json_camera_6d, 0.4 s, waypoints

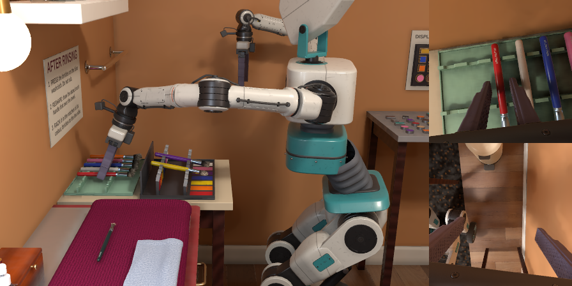R 119 -255 2154, -1 96 28, 17 -28 95, 128. L -346 93 1615, -40 88 26, 0 -28 96, 33. Base. Camera 580, 1 -96 -28
{"right": {"position": [0.119, -0.255, 2.154], "rotation": [-0.985, -0.057, 0.161, 0.171, -0.279, 0.945], "gripper": 0.128}, "left": {"position": [-0.346, 0.093, 1.615], "rotation": [-0.919, -0.380, -0.109, 0.002, -0.282, 0.959], "gripper": 0.033}, "base": [0.000, 0.000, 0.000]}

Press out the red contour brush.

{"right": {"position": [0.119, -0.255, 2.154], "rotation": [-0.985, -0.057, 0.161, 0.171, -0.279, 0.945], "gripper": 0.128}, "left": {"position": [-0.349, 0.097, 1.617], "rotation": [-0.912, -0.394, -0.112, 0.003, -0.280, 0.960], "gripper": 0.000}, "base": [0.000, 0.000, 0.000]}
